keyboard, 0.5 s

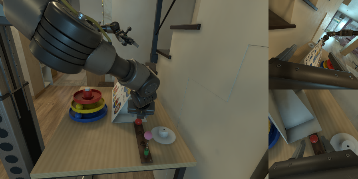R 50 377 564, 2 80 59, 100 0 -4, 54. L -20 97 1058, 44 23 -87, -84 -24 -49, 110. Camera 459, 3 40 92, 100 -6 0

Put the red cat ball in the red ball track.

R> f5 w1
